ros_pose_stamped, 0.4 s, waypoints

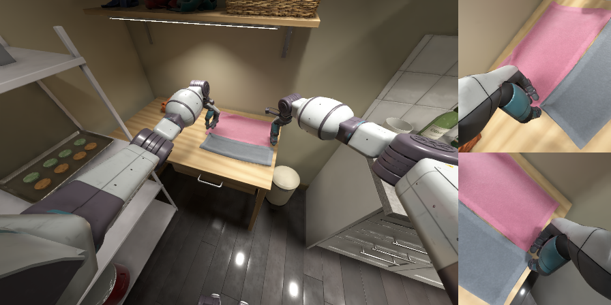R 840 -105 884, -42 -2 -91, 91 3 -42, 17, tips 22 40 153, 30 77 155, 6 77 154. L 895 300 888, -33 19 -92, -82 43 38, 18, tips 21 -39 153, 30 -78 155, 6 -77 154. Base. Head 12 48. Camera 152 16 1506, 65 14 -74, 21 -98 0
right_pose: {position: {x: 0.8405, y: -0.1051, z: 0.8839}, orientation: {x: -0.677, y: -0.703, z: 0.156, w: 0.151}}
right_gripper: {position: 0.0166}
right_thumb: {thumb_x: 0.0216, thumb_y: 0.0398, thumb_z: 0.1529}
right_index: {index_x: 0.0299, index_y: 0.0767, index_z: 0.1545}
right_middle: {middle_x: 0.0062, middle_y: 0.0769, middle_z: 0.1542}
left_pose: {position: {x: 0.8950, y: 0.2998, z: 0.8881}, orientation: {x: 0.506, y: -0.840, z: -0.169, w: 0.097}}
left_gripper: {position: 0.0184}
left_thumb: {thumb_x: 0.0210, thumb_y: -0.0387, thumb_z: 0.1534}
left_index: {index_x: 0.0296, index_y: -0.0777, index_z: 0.1545}
left_middle: {middle_x: 0.0058, middle_y: -0.0774, middle_z: 0.1545}
base: {forward: 0.0000, left: 0.0000, turn_left: 0.000}
head: {pan: 0.209, tilt: 0.837}

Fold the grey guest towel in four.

right_pose: {position: {x: 0.8463, y: -0.1145, z: 0.9135}, orientation: {x: -0.672, y: -0.720, z: 0.124, w: 0.120}}
right_gripper: {position: 0.0280}
right_thumb: {thumb_x: 0.0215, thumb_y: 0.0356, thumb_z: 0.1529}
right_index: {index_x: 0.0300, index_y: 0.0804, index_z: 0.1544}
right_middle: {middle_x: 0.0062, middle_y: 0.0809, middle_z: 0.1541}
left_pose: {position: {x: 0.8963, y: 0.3036, z: 0.9066}, orientation: {x: 0.428, y: -0.891, z: -0.133, w: 0.075}}
left_gripper: {position: 0.0287}
left_thumb: {thumb_x: 0.0220, thumb_y: -0.0353, thumb_z: 0.1533}
left_index: {index_x: 0.0306, index_y: -0.0810, index_z: 0.1544}
left_middle: {middle_x: 0.0058, middle_y: -0.0811, middle_z: 0.1536}
base: {forward: -0.0002, left: 0.0000, turn_left: 0.000}
